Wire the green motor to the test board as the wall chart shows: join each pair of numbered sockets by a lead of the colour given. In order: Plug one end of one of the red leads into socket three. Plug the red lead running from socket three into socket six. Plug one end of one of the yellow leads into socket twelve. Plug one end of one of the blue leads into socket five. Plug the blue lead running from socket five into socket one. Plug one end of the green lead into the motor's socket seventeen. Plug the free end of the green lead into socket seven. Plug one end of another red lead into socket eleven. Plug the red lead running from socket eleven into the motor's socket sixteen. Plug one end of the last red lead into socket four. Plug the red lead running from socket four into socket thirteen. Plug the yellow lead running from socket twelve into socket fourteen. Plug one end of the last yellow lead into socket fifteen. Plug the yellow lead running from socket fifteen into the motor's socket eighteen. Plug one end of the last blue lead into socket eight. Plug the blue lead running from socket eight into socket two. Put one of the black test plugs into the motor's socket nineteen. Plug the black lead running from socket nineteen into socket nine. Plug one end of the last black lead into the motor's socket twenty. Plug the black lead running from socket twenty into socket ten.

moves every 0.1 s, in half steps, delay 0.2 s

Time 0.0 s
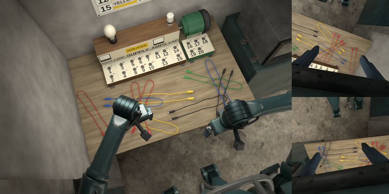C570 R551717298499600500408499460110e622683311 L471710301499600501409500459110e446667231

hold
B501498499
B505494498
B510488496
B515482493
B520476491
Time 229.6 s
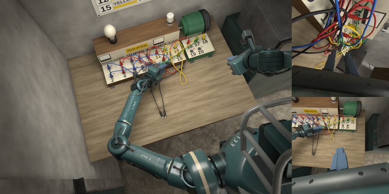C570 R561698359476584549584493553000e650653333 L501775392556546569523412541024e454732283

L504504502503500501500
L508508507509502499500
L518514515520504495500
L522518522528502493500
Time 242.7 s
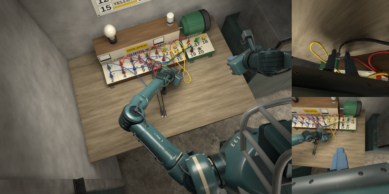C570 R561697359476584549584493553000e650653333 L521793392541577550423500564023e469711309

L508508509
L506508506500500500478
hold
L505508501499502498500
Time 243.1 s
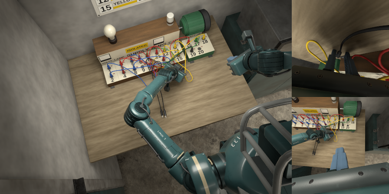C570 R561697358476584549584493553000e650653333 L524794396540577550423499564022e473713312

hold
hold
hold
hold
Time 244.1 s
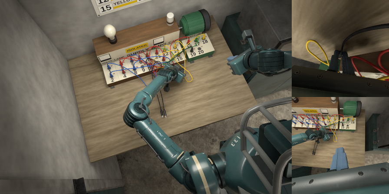C570 R562698359476584549584493553000e650653333 L523793395541577549423500564011e471712311

L448440463530540540500
L456446477536550553500e476454454
L460452484538552557500e474480455
L461456488536552558500e466510450
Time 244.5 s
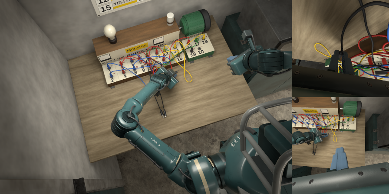C570 R561697359476584549584493553000e650653333 L512782385536576553436479574011e463700299

L458458492532552560500e463530448
L457460493530550564500e471520454
L457464493528550565500e481508463
L458470495526550566500e486500469
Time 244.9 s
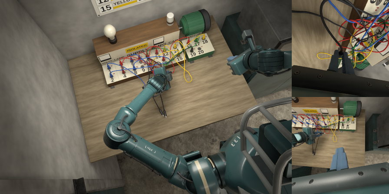C570 R561697359476584549584493553000e650653333 L504772382525575561484441579011e456700289

L457474497523550568500
L457478497521550569500e491498477
L459480501518550571500e492498479
L459484505515548570500e497496488
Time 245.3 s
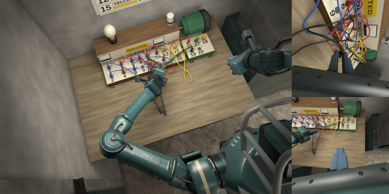C570 R561698359476584549584493553000e650653333 L494765380513572568542434562011e453701282

L461486513512546572500e498502497
L460488523510544573500e501504506
L456494535509542571500e505506516
L442508559504530551500e513506534
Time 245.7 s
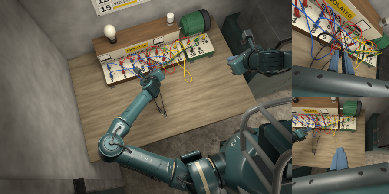C570 R562697359476584549584493553000e650653333 L486761381501568573587464533011e452700279

L431522580502516527500e518512547
L442546568502506511500e515534547
L464562542e510542533
L484556516
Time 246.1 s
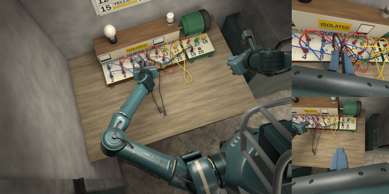C570 R562698359476584549584493553000e650653333 L474763393492565576599499512011e454702285

L494538506
L500520500
L500510500
hold
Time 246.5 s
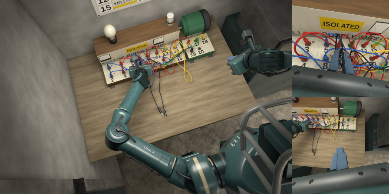C570 R561698359476584549584493553000e650653333 L469773398491564576599501511011e456709290

L500502500
hold
hold
L504504500
L510510501
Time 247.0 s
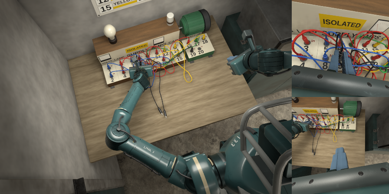C570 R561697359476584549584493553000e650653333 L469774398491564576599500511011e456710290

L508514502
L504518502
L500522500
L500526500
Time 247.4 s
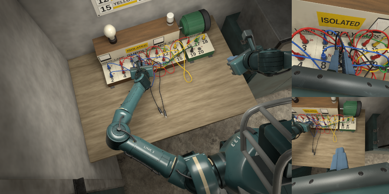C570 R562697359476584549584493553000e650653333 L470776399491564576599500511011e456711291

L499524498
hold
hold
L499506498
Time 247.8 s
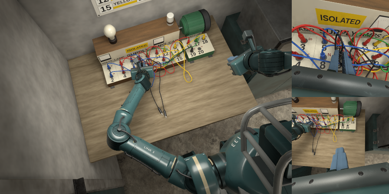C570 R562697358476584549584493553000e650653333 L470777399491562578599501511011e456713291

L499494498
L501492497
L500492496
L500500496
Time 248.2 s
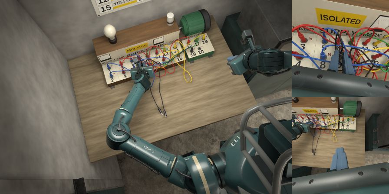C570 R561698359476584549584493553000e650653333 L470777399491564576599500511011e456712291

L500508496
L501520497
L501526497e504502507
L499524498e504500507
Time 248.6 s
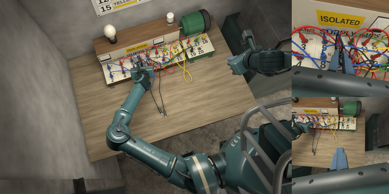C570 R562697359476584549584493553000e650653333 L470776398491563577599500511011e456712290

Le503502505
hold
hold
L499502498
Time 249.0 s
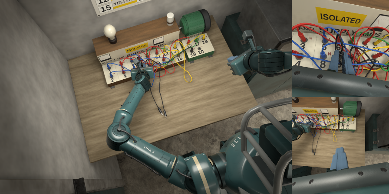C570 R562697358476584549584493553000e650653333 L470778398491563577599500511011e456712291

L499490498
L499488503
L500492507
L498500508
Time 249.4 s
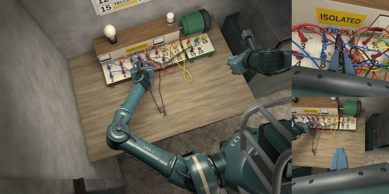C570 R561698359476584549584493553000e650653333 L470777398492564576599500511011e456711291

L500506507
L499514503
L498522501
hold
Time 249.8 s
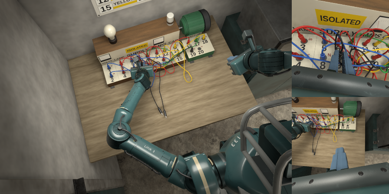C570 R562697359476584549584493553000e650653333 L470777399491564576599500511011e456711292

hold
L500522500
hold
L500520500
L499510498
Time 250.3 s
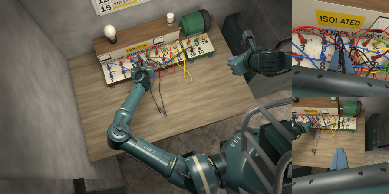C570 R562697358476584549584493553000e650653333 L470777399491563578599500511011e456713291

L499502498
L500500496
L500502493
L500512493497500499500
L499524494495498499500
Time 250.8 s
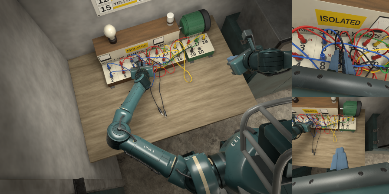C570 R562698359476584549584493553000e650653333 L470777399492564577599500511011e456712291

L497532495493498500500e506502510
L496540493e505504509
L496540493496500500500
L498538492497500499500
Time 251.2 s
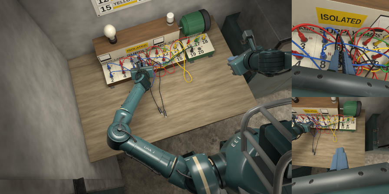C570 R562697358476584549584493553000e650653333 L470778399491564576599500512011e456712291

L495528496490498499500
L496528498480498498500
L496528498486500499500e509494516
L496526498498500501500e497520499
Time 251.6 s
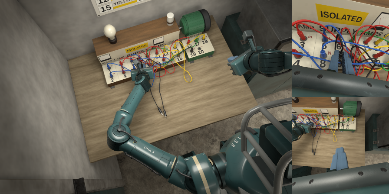C570 R562697358476584549584493553000e650653333 L470779398491563578599500511011e456713291

L497514499503500501500e494522490
L500500500503500501500e496506493
L501498502e498502497
hold
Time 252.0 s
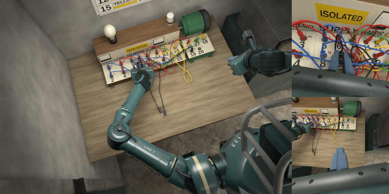C570 R562697358476584549584493553000e650653333 L470779398492565576599500511011e456713291

hold
hold
hold
L500500500500500500510
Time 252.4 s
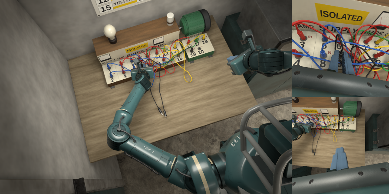C570 R561697359476584549584493553000e650653333 L470779398491565576599500511011e456714291

L500502500500500500513
hold
hold
hold
L501500497
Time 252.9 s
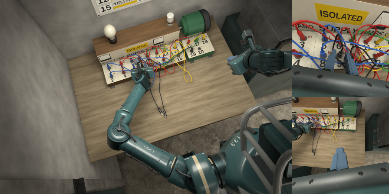C570 R562697359476584549584493553000e650653333 L471779398491565576599501511024e456714291

L502490487
L503476473
L504450451497500499500
L507426436493500500504e477452440
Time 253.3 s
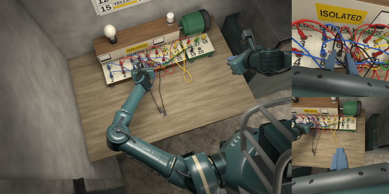C570 R561698359476584549584493553000e650653333 L471778396491565576599500511024e455714290

L506410434488500500500e482444441
L507410440486500499500e489450449
L507428457487500498500e493464460
L503454473e497478474
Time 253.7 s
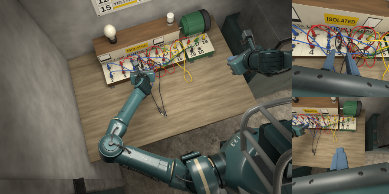C570 R561697359476584549584493553000e650653333 L472762384491569572599501512028e451705279

L500480488
hold
hold
hold
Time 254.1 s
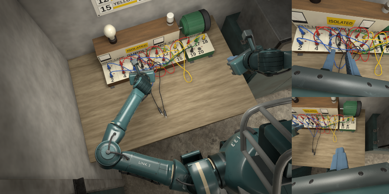C570 R561697359476584549584493553000e650653333 L473754379492572569599500512028e450700272

L509504488497502499500
L517510474492502498500
L527518452472500495500
L538526434451498491500
L547528426431498489500
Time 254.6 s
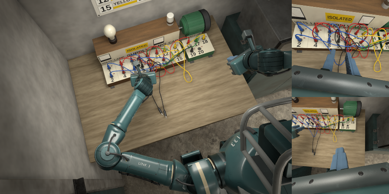C570 R561697359476584549584493553000e650653333 L475755375493575566599500511028e450700272

L548526424419498487500e531464565
L548524424414498487500
L549526425412498488500
L547530426412498488500
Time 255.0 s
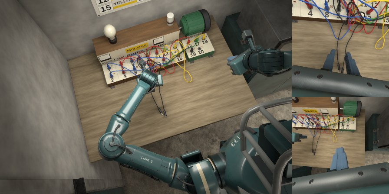C570 R561698359476584549584493553000e650653333 L484761360500598522599497514028e453695279

L544536433412498488500
L541552439418498490500
L536566447428498491500
L526574462453500495500
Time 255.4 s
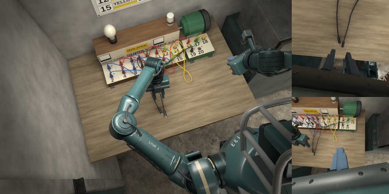C570 R561697359476584549584493553000e650653332 L494768345508592461599498517028e462696297

L515572475480500498500e523542531
L506556487496500500500e509524511
L501536495
L500518500
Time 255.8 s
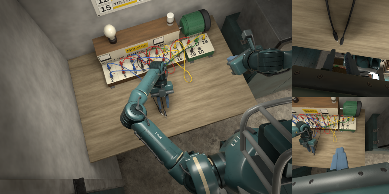C570 R561698359476584549584493553000e650654332 L499783338512576436598500518028e470708309

hold
hold
hold
L495500496500498507500
L488502491496498516500
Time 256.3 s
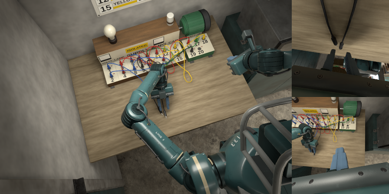C570 R561698359476584549584493553000e650653333 L499786338511576436598500517028e471710310

L480502486492496535500
L478502483490494547500
L479500484493496543500
L482504485496498533500
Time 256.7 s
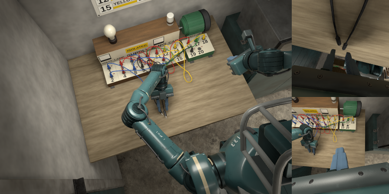C570 R561698359476584549584493553000e650653333 L497787336503575434597513519028e472709311

L488512491497498518500
L496518498
L500516500
L503510501
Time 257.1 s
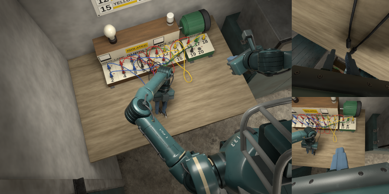C570 R561697359476584549584493553000e650653333 L493788333487571431591537521028e475708313

L510504501
L518502503
L522500506
L522500506
